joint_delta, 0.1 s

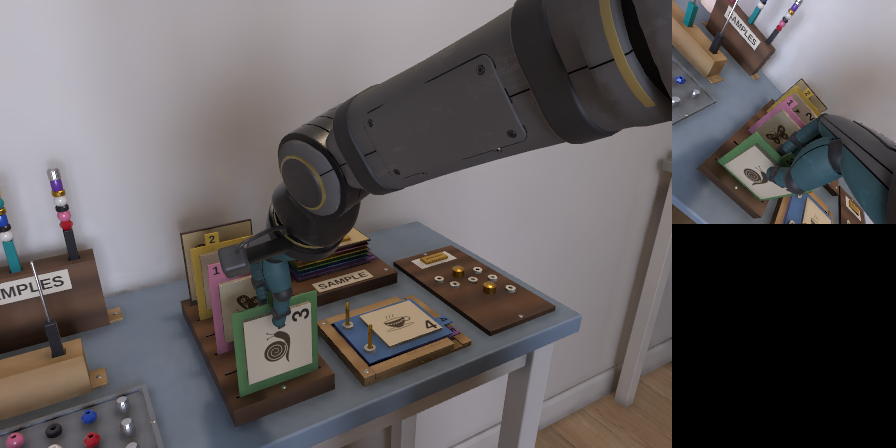R joints 37 -14 49 126 -4 26 23, 446 85 114, 4 0 -100, 100 -9 4, 3, tips 13 30 104, 17 45 105, 3 46 105. Torso joints 425. Base. Camera 48 268 399, 77 -50 -40, -55 -84 -2

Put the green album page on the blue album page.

R495497493494506509494498t501509497i500493497m500496499
